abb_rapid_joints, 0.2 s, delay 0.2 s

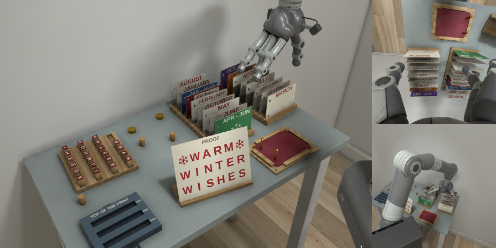R joints 68 19 -6 102 -14 72 -136, 228 -485 193, 4 5 -100, 77 63 6, 145, tips 0 -86 176, 30 125 157, 0 83 178, -30 125 157. Torso joints 699. Base. Camera 445 464 692, 5 -80 -60, -100 -4 -2
MoveAbsJ [67.7,19.1,-5.9,101.9,-14.1,71.7,-135.5], vmax, fine, tool0;
g_MoveTo 145.2;
Set_thumb [0.0,-85.7,176.0];
Set_index [30.3,124.8,156.7];
Set_middle [0.0,82.8,178.2];
Set_ring [-30.3,124.8,156.7];
Set_torso [699.3];
Set_base [0.0,0.0,0.0];

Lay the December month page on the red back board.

MoveAbsJ [71.5,26.9,-5.9,98.3,-10.0,67.3,-140.0], vmax, fine, tool0;
g_MoveTo 144.9;
Set_thumb [0.0,-85.6,176.1];
Set_middle [0.0,83.2,178.1];
